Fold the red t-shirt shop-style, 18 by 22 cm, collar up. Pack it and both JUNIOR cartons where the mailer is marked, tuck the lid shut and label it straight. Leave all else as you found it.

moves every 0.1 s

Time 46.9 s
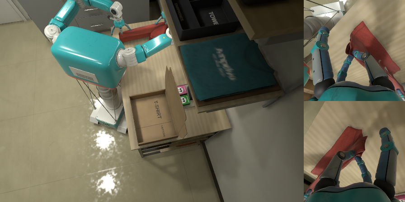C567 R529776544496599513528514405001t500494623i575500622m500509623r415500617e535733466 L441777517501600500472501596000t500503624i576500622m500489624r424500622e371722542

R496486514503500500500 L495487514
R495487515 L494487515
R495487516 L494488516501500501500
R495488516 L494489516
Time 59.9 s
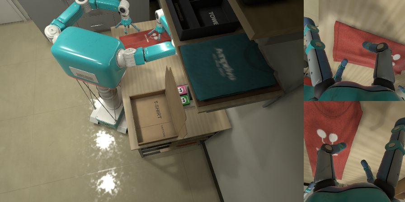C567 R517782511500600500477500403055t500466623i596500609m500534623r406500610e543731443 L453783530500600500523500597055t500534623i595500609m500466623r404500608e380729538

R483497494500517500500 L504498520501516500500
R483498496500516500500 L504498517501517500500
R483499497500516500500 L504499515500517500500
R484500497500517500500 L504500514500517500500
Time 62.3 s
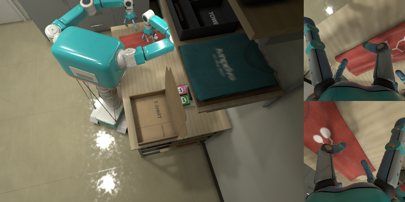C567 R495785508500600500413500450055t500466623i596500609m500534623r406500610e541732451 L459785548500600500586500550055t500534623i595500609m500466623r404500608e387732533

R497498502 L496498500500499500500 B500499489
R497498504501498500500 L494499502 B500499488
R496499505501498500500 L493499503500498500500 B500499486
R495499506500498500500 L492498503500497500500 B500498485
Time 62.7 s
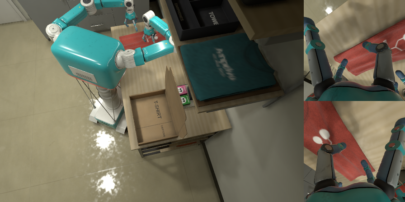C567 R496785507500600500413500451055t500466623i596500609m500534623r406500610e540732449 L460785547500600500587500549055t500534623i595500609m500466623r404500608e388732536

R495499508500498500500 L491498504500497500500 B500497484
R494498509500497500500 L490499505500497500500 B500497484
R493498509500497500500 L489499505500497500500 B500496483
R493498509500497500500 L488499506500497500500 B500495481
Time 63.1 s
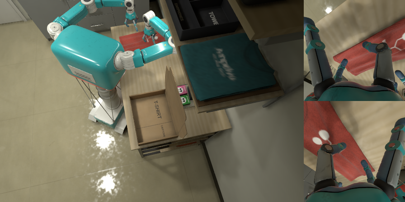C567 R496784506500600500412500452055t500466623i596500609m500534623r406500610e538733447 L461785547500600500587500549055t500534623i595500609m500466623r404500608e388732540

R493499510500497500500 L488499506500497500500 B500494480
R493499511500496500500 L487498506500497500500 B500494479
R492499512500496500500 L486498506500496500500 B500493479
R491498512501496500500 L485498506500496500500 B500492478
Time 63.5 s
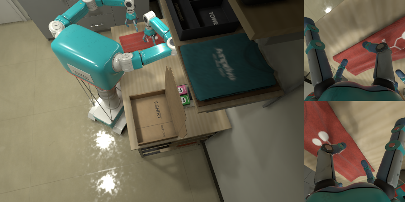C567 R497785506500600500412500453055t500466623i596500609m500534623r406500610e536734444 L461785546500600500588500548055t500534623i595500609m500466623r404500608e388731545

R491498512501496500500 L486499507500496500500 B501491476
R491499512500496500500 L486499507500496500500 B501490475
R491499513500496500500 L485499508500496500500 B501489478
R489499515500495500500 L482499509500495500500 B500488477
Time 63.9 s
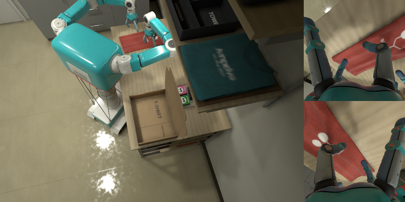C567 R497784505500600500411500453055t500466623i596500608m500534623r406500610e533735441 L462785546500600500588500547055t500534623i595500609m500466623r404500608e389731551

R490498515500495500500 L482498508500495500500 B500487477
R490499514500495500500 L483498508500495500500 B500486474
R491499513501495500500 L485498507500496500500 B501485475
R490499514501495500500 L483499508500495500500 B501484476
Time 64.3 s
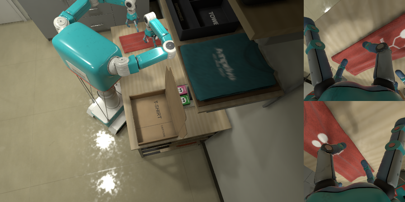C567 R498785504500600500411500454055t500466623i596500608m500534623r406500610e529736439 L463785546500600500589500546055t500534623i595500609m500466623r404500608e390731557

R490498515500495500500 L482499509500495500500 B500482479
R488498516500495499500 L481499510500495500500 B499481479
R489498514500495499500 L482498507500495500500e486505509 B499481476
R491499512500496500500 L485498506500496500500e487505508 B500480475
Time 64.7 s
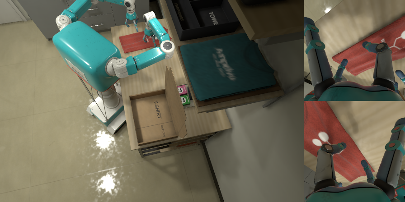C567 R497784505500600500412500453055t500466623i596500608m500534623r406500610e525736438 L462785546500600500588500547055t500534623i595500609m500466623r404500608e390732563

R492499512500496500500 L486499507500496500500e488499507 B500478477
R491499514500496500500 L485499508500495501500e485499508 B499477482
R489498515501495500500 L481498509500495500500e484499509 B499476481
R489498512501496500500 L483498506500496500500 B499476478
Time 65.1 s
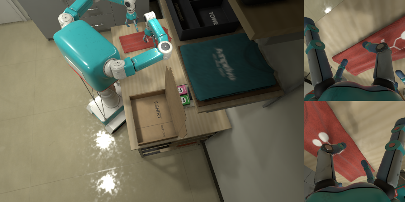C567 R498784505500600500412500453055t500466623i596500608m500534623r406500610e522736437 L462785546500600500588500547055t500534623i595500609m500466623r404500608e392732568

R493498510501497500500 L488498505500497500500 B499475482
R492499511500496500500 L486499507500496500500 B499474483
R491498511500496500500 L485498506500496500500 B499473484
R492498510500496500500 L487498505500496500500 B498472486
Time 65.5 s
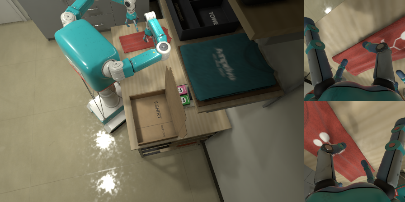C567 R498784506500600500412500452055t500466623i596500608m500534623r406500610e519736436 L462785547500600500588500548055t500534623i595500609m500466623r404500608e393731572

R492499510500497500500 L488499505500497500500 B498471487
R493498508500497500500 L489498504500497500500 B498471484
R496499506 L493499503 B498470488
R495499506500498500500 L492499504500498500500 B498470490
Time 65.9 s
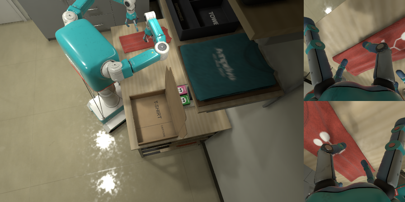C567 R498785506500600500412500452055t500466623i596500608m500534623r406500610e516736436 L462785547500600500588500548055t500534623i595500609m500466623r404500608e393731575

R494498506500498500500 L491498503500498500500 B498469492
R495498505500498500500 L492498503500498500500 B498469494
R496499505500498500500 L493499502500498500500 B498468495
R497499504 L495499501 B498468497
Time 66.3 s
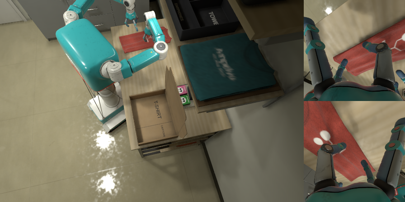C567 R497784507499600500413499451055t500466623i596500608m500534623r406500610e514736437 L461785548500600500587500549055t500534623i595500609m500466623r404500608e393731577

R497499503501499499500 L496498501500499500500
R497498502 L496498501
R498498501500499500500 L497498501500499500500
hold
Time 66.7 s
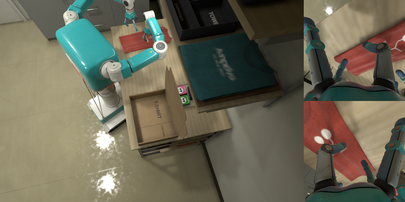C567 R496784508500600500413500450055t500466623i596500608m500534623r406500610e514736438 L460785548500600500587500550055t500534623i595500609m500466623r404500608e392731577

R499499500 L499499500
hold
hold
hold
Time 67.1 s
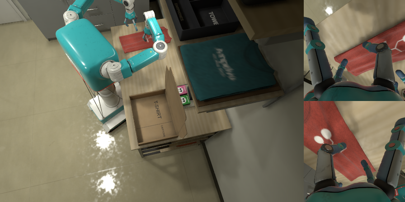C567 R496785509500600500413500450055t500466623i596500608m500534623r406500610e514736438 L460785548500600500587500550055t500534623i595500609m500466623r404500608e392731577

L501499499 B500500500
R498499499 L503499499
R498501500501500500500 L508500500
R497501496 L512499497499500500500
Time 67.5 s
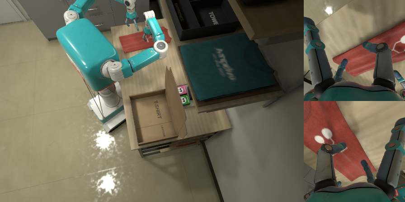C567 R496785509500600500414500450055t500466623i596500608m500534623r406500610e514736439 L462786549500600500586500550055t500534623i595500609m500466623r404500608e394731577

R496501496501501500500 L515501496
R496504500501500501500 L517504498499500499500
R496506501502500501500 L517505499498500499500
R496507500502500500500 L516506497
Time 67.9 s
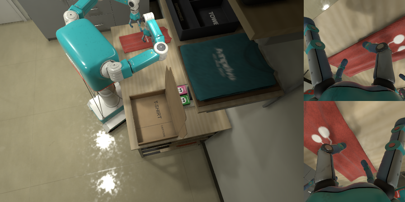C567 R495788508499600503413501451055t500466623i596500608m500534623r406500610e514737437 L470788547500600497587501550055t500534623i595500609m500466623r404500609e400733574

R496507500502500500500 L516507496499500499500
R495508502502499501500r498500498 L516508497499499499500
R493509503 L518508497499498499500r498500498
R491510502 L520509496
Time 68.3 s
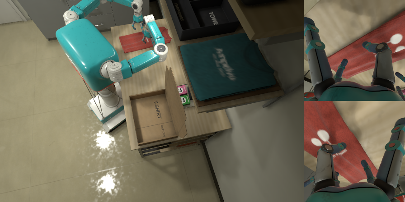C567 R496792509500600505411502454055t500466623i596500608m500534623r414500617e515740436 L476792545500600495588502547055t500534623i595500609m500466623r412500615e405736570

R489512503r489500491 L522510495
R487513504r488500490 L523512495r491500493
R485514504r484500486 L519513496500494498500
R483514503 L515513497r484500489
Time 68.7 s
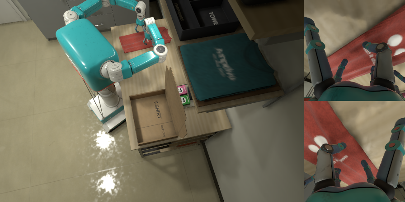C567 R497799510500600504409502458055t500466623i596500608m500534623r422500622e514743437 L481799543500600494590503544055t500534623i595500609m500466623r422500620e410740566

R482512503r478500482 L512510498r480500486
R482509502r475500479 L510507499r477500484
R481506502r474500478 L509504499r475500481
R481502502r472500475 L509501499r474500479
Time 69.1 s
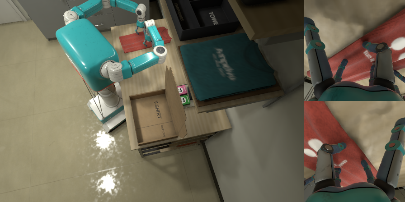C567 R497803510501600504409502458055t500466623i596500608m500534623r422500622e513746437 L481803543500600494590503543055t500534623i595500609m500466623r421500621e411742566

R481500502r471500474 Lr473500476
Rr469500471 Lr471500474
Lr470500472
L510496498r470500470
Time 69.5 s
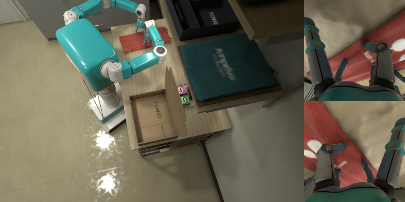C567 R498803510501600504409502459055t500466623i596500608m500534623r419500620e514746437 L481804543500600495590503543055t500534623i595500609m500466623r419500620e411743566

Rr472500472 Lr469500469
Rr473500473 Lr469500467
R480499504r473500473 L510496497r469500465
R480501504r473500473 L510497496r469500464
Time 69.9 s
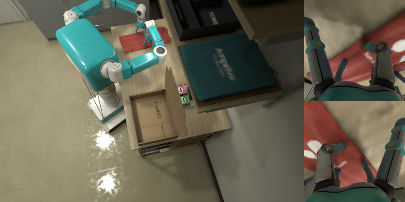C567 R498804510500600504409502459055t500466623i596500608m500534623r419500620e514746437 L481804544500600495590502543055t500534623i595500609m500466623r415500618e411743566

R480503504r473500474 L511499496r468500463
R480504503r473500474 L511500495r468500461
R480504504r474500474 L511500495r468500460
R480505504r474500474 L511500495
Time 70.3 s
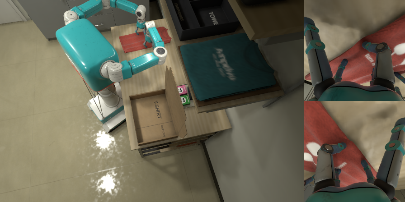C567 R498805510500600505409502459055t500466623i596500608m500534623r419500620e514747436 L481806544500600496590502544054t500533623i595500609m500466623r413500616e411744566

R479505504r474500475 L511500495t500501500r469500460
R479504504r474500475 L511500494
Rr475500475 Lr468500459
Rr475500475 Lt500502501m500500501
Rr475500475 Lt500498501m500504500r483500485
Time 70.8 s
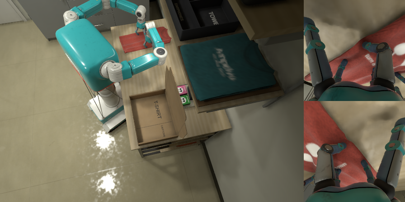C567 R498806510500600506409502459055t500466623i596500608m500534623r419500620e514748436 L481807544500600497590501544055t500533622i595500609m500466623r413500616e411744565

Rr475500476 Lt500494499i498500502m500510498r493500494
R480502504499489501500m500500501r475500476 L510500495t500492498i495500504m500513497r499500499
R482500503499490501500t500499499r476500476 L509499497499493499500t500494499i493500506m500510498r500500499
R484498502500492501500r476500476 L507497499500494499500t500498500i494500505m500504500r497500499
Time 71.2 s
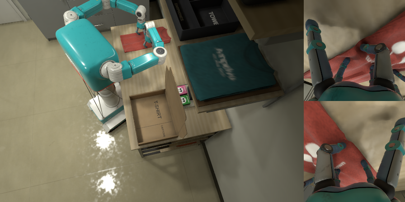C567 R498806510500600504409502459054t500465623i596500608m500533623r418500619e513748437 L481806543501600494590501543037t500526621i591500613m500476620r426500622e411744565

R488495502501495502500r476500476 L504494501500496499500t500500501i495500503m500499501r494500497
R492491501501497502500t500501500r477500477 L502492502501499500500t500500501i499500500r489500495
R495489500501500501500m500502501r481500480 L501492501502502500500t500500501i502500498m500498501r486500493
R497488501502503501500r483500481 L500493499501504500500t500507501i509500493m500491502r475500483
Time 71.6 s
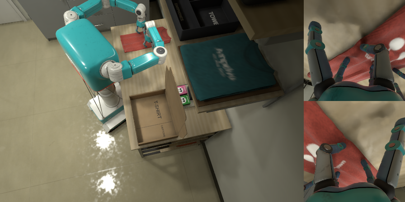C567 R497804510499600504407500464055t500466623i596500608m500534624r405500609e514747437 L481803544502600494593500537039t500527622i589500614m500474622r421500621e410743566

R497490501502506501500r486500483 L499494498501506500500m500491502r477500483
R499494500501506500500m500500499r490500486 L499496500501505500500i506500495r482500485
Rr500500499 L499498500r493500494
Rr505500505 L499498500r499500500
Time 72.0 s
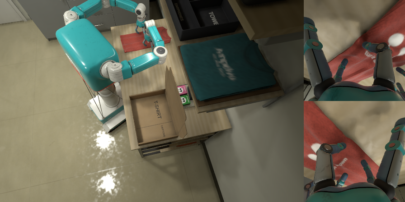C567 R497802510499600505405500470055t500466623i596500608m500534623r397500601e514746436 L481803544502600495595500532054t500534623i596500609m500466623r401500606e410742566

Rr506500507
R499499499500501500500 L500499499500501500500
R498499500500503500500r501500501 L500499499500503500500r502500502
R497499500500504500500r501500501 L501499499500505500500
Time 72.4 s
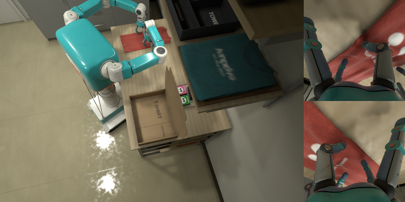C567 R496803510499600505404500473055t500466623i596500608m500534623r403500608e514746436 L482803543502600495596500529054t500534623i596500609m500466623r404500609e410742566

R496498501500507500500 L502498499500507499500
R495498501500509501500 L502498499500509499500
R495499501500509501500 L502499499500510500500
R495499500500509500500 L503499499501510500500
